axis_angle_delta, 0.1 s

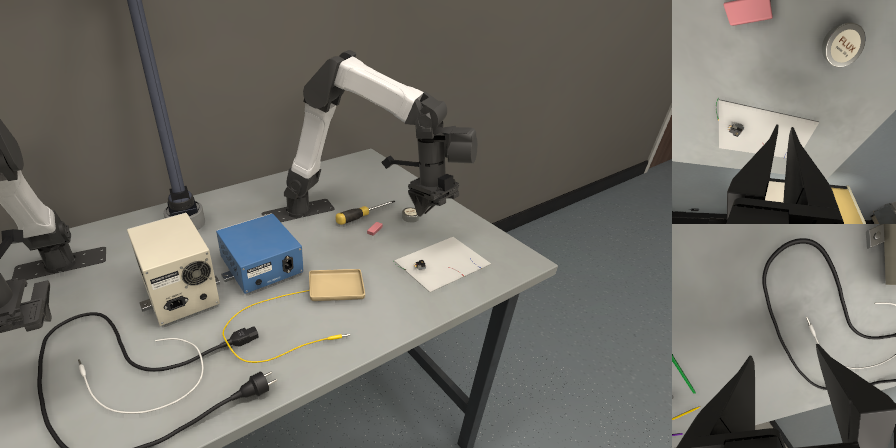R 399 -295 127, -2 3 -100, 3 100 3, 75. L 316 534 92, 13 10 -99, -23 97 7, 15. Camera 1094 -17 680, -77 32 -56, 39 92 0

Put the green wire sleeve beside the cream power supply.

left position: 3.0 -2.9 -0.5; rotation: 0.25 -0.65 0.72 5.7
